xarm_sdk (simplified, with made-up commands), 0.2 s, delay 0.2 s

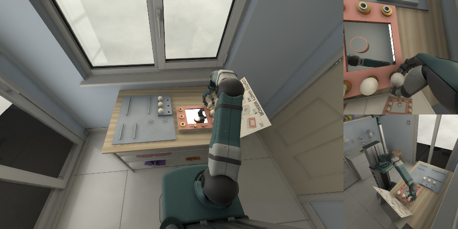R 623 -196 845, -46 -39 -80, 61 51 -60, 43, tips 15 18 124, 24 76 125, 6 76 125. Base. Head -5 52. Camera 15 166 1528, 61 -6 -79, -9 -100 0
arm.set_servo_cartesian([623.0, -195.8, 844.7, -143.0, 0.0, 129.9])
arm.set_gripper_position(379)
arm.move_thumb(15.0, 17.9, 124.4)
arm.move_index(23.6, 75.7, 125.0)
arm.move_middle(6.2, 75.6, 124.9)
base.move(0.0, 0.0, 0.0)
head.move(-5.1, 51.9)

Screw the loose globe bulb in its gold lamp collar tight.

arm.set_servo_cartesian([620.8, -194.9, 844.8, -143.0, 0.1, 181.9])
arm.set_gripper_position(380)
arm.move_thumb(15.0, 17.8, 124.4)
arm.move_index(23.6, 75.9, 125.0)
arm.move_middle(6.2, 75.5, 125.0)
